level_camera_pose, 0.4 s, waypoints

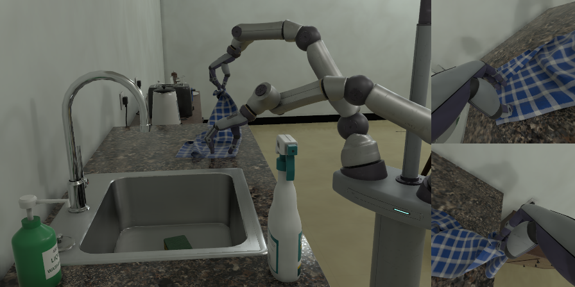R 7 296 1886, 1 100 0, -98 1 22, 0, tips 15 35 136, 22 50 136, 6 51 137, -12 52 134. L 10 455 1477, -18 98 6, 98 17 4, 48, tips 16 -21 137, 26 -86 138, 5 -86 138, -15 -86 134. Camera 1387, -1 28 96, 100 3 0
R502574722501600500402501522000t500500500i500500500m500500500r500500500 L503614619482598506598517504048t500500500i500500500m500500500r500500500

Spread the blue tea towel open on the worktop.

Rt505535485i499482490m500491494r500500499 L501615619482598505598518504059t502511501r500501500
